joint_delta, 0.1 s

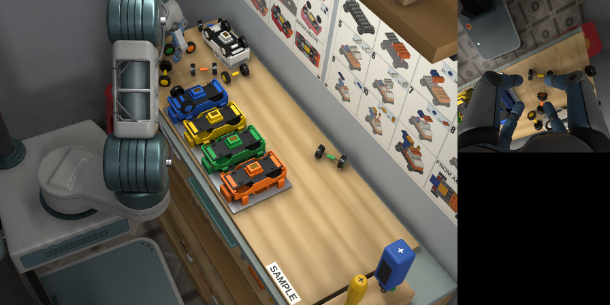R joints 43 -107 34 74 1 72 39, 382 299 137, 0 -1 -100, 91 42 0, 63, tips 0 -41 158, 40 0 157, 0 41 157, -41 0 158. Torso joints 544. Base. Camera 51 -813 1135, 26 57 -78, 91 -42 0

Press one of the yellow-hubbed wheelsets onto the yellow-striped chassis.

R497495542464500490538499t500500500i501500501m500500500r500500500 T501 B500500500
